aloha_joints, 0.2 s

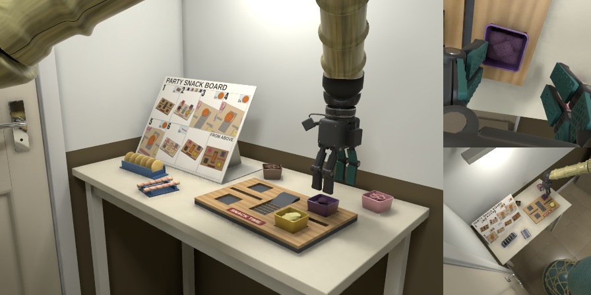R joints 128 37 21 90 -51 -53 -60, 808 -402 90, 1 1 -100, 99 -17 0, 76. Torso joints 658. Base. Camera -22 -773 417, 73 63 -27, 65 -76 0
[2.234, 0.638, 0.370, 1.568, -0.893, -0.918, -1.040, 0.68, 0.658, 0.000, 0.000, 0.000]

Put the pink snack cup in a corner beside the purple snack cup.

[2.156, 0.630, 0.404, 1.412, -0.852, -0.970, -1.091, 0.68, 0.659, 0.000, 0.000, 0.000]
